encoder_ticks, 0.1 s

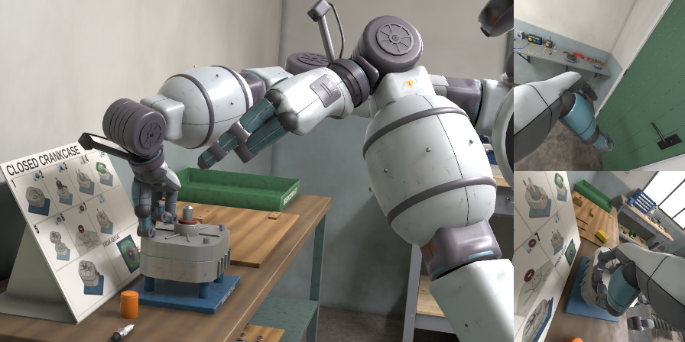R joints 122 -7 -105 56 92 -115 161, 776 134 979, -1 0 -100, -19 -98 0, 0, tips 21 45 132, 37 66 134, 9 54 81. L joints 36 56 33 139 25 -115 109, 532 590 1232, 79 5 -61, 9 -100 4, 68, tips 21 2 153, 21 -118 155, 9 -54 93. Torso joints 440. Base. Camera 272 1553 1380, 21 -96 -17, -97 -23 7
3434,1966,854,2689,3091,740,3879,0,21,45,132,37,66,134,9,54,81,2459,2688,2426,3626,2334,739,3286,68,21,2,153,21,-118,155,9,-54,93,440,0,0,2048

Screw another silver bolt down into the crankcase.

3438,1959,842,2665,3117,737,3898,0,26,58,125,30,55,127,9,55,80,2459,2687,2425,3627,2335,739,3286,68,21,2,153,21,-118,154,9,-54,93,441,0,0,2048
